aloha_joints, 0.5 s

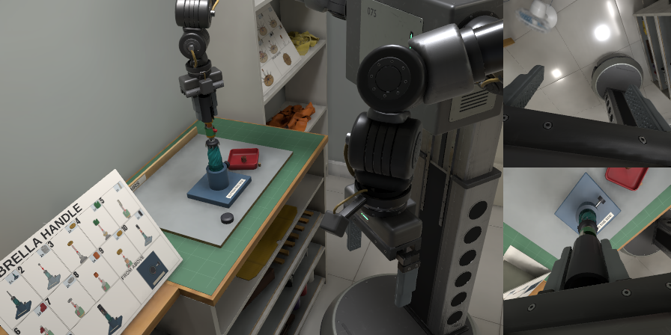R joints 112 47 -120 113 -72 8 -123, 478 -346 283, 0 0 -100, -99 -11 0, 37. L joints -36 130 29 112 -65 24 140, 453 441 382, 0 0 -100, 0 -100 0, 110. Torso joints 841. Base. Camera 757 845 902, -26 -79 -56, -92 37 -10
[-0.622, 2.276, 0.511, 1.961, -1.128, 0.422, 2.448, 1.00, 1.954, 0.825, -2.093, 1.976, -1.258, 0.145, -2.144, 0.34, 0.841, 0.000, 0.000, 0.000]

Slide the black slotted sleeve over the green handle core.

[-0.625, 2.279, 0.512, 1.959, -1.127, 0.422, 2.449, 1.00, 1.925, 0.827, -2.100, 1.956, -1.240, 0.123, -2.163, 0.26, 0.841, 0.000, 0.000, 0.000]
